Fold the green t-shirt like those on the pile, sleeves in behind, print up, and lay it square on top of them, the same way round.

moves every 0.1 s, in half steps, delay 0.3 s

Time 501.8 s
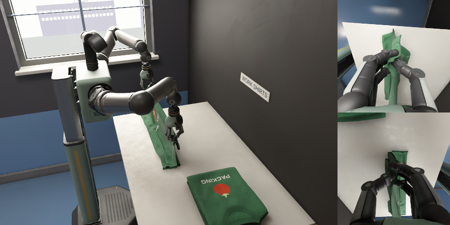C529 R497716568500600500404500473001t500496641i523498641m500515647r477503643e464631504 L453711713500600500596500527000t500502642i523501642m500485648r477497644e395623756

R493492498e494490497 L490492498
Re497490500 L494496500
R497498500
hold
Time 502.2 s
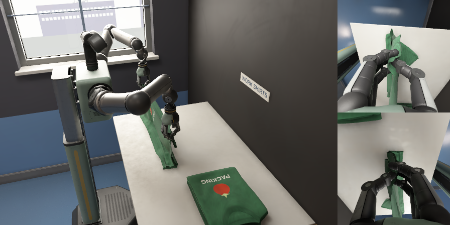C529 R494713567500600500404500473001t500496641i523498641m500515647r477503643e462630503 L449707712500600500596500527000t500502642i523501642m500485648r477497644e392621756

hold
hold
hold
hold
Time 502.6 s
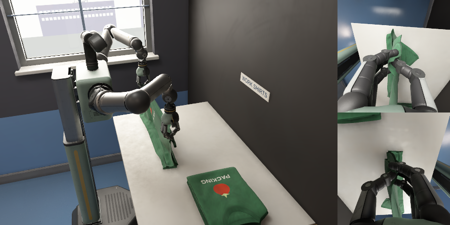C529 R494713567500600500404500473001t500496641i523498641m500515647r477503643e462629503 L449707712499600500596501527000t500502642i523501642m500485648r477497644e392621756

hold
hold
hold
hold
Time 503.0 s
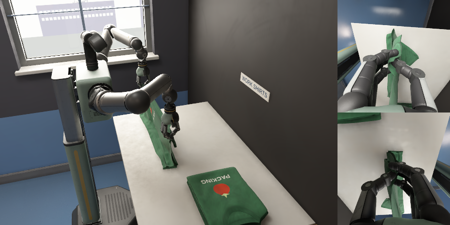C529 R494713567500600500404500473001t500496641i523498641m500515647r477503643e462629503 L449707712499600500596501527000t500502642i523501642m500485648r477497644e392621756

hold
hold
hold
hold
hold
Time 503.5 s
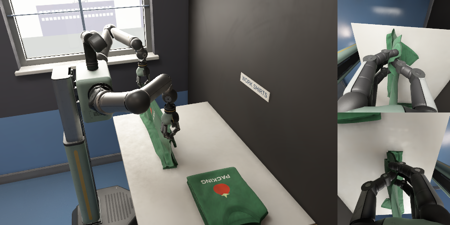C529 R494713567500600500404500473001t500496641i523498641m500515647r477503643e462629503 L449707712499600500596501527000t500502642i523501642m500485648r477497644e392621756

L499500499
R500500500501502499500 L501502499500498497500
R503502500 L504504501
R507504502500500500500 L507506504500500500500
R511508503 L510508504
R513510504500500503500 L516512504499500501500
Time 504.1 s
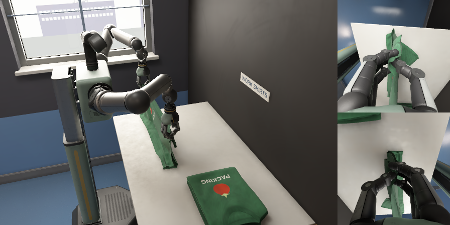C529 R494713568500600500404500474001t500496641i523498641m500515647r477503643e462630503 L449707712500600500596500527000t500502642i523501642m500485648r477497644e392621756

R516512504 L520514506
R520514506499500501500 L521516507500500503500
R523518506499500501500 L524520507
R525520506 L527522507499500501500
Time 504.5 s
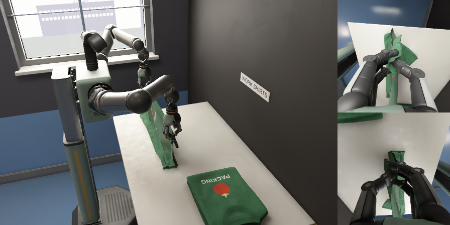C529 R497715568499600500404499473001t500496641i523498641m500515647r477503643e464629506 L453710713499600500596501527000t500502642i523501642m500485648r477497644e395622755

R525520506500500503500 L527524507499500501500
R523520506 L527524507499500501500
R523522506500500503500 L527526507499500504500
R523522506499500504500e524498527 L527526507
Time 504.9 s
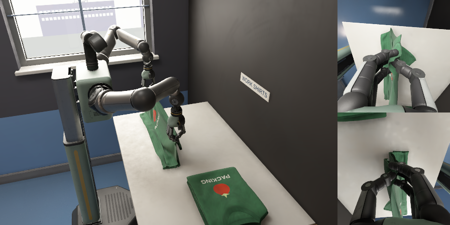C529 R503719570497600499404497473001t500496641i523498641m500515647r477503643e469630510 L458715715497600499596503527000t500502642i523501642m500485648r477497644e402623754

R523522506499500504500e525496531 L527526507500500503500
R523522506500500503500 L527526507499500504500
R521524505499500504500 L524526507
R523522506 L524526507499500501500
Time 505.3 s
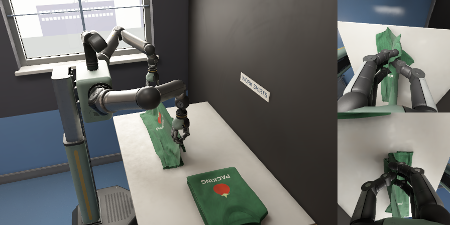C529 R508725572494600499404494473001t500497641i523498641m500515647r477503643e474630515 L465721716494600499596506527000t500502642i523501642m500485648r477497644e409624752

R524522507499500501500 L527526507499500504500
R524522507499500504500 L527526507e537504481
R523524506t500514492 L527528507499500504500
R523524506500500503500 L527526507
